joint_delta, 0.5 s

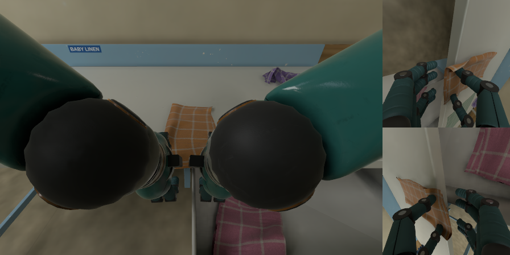R joints 81 33 -103 114 -157 78 121, 438 -37 796, 65 5 -76, -76 6 -64, 37, tips 0 -29 146, 12 26 147, -12 26 146. L joints 88 33 -111 116 -157 72 130, 436 46 798, 64 -8 -76, 77 7 64, 34, tips 0 26 146, 12 -25 147, -12 -25 147. Torso joints 484. Base. Head 0 34. Camera 196 0 1058, 83 0 -56, 0 -100 0

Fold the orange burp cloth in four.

R504504503498507494494492t500502500i500493500m500495501 L505505503501505496495490t500496500i500506500m500506500 B500500500 E500499
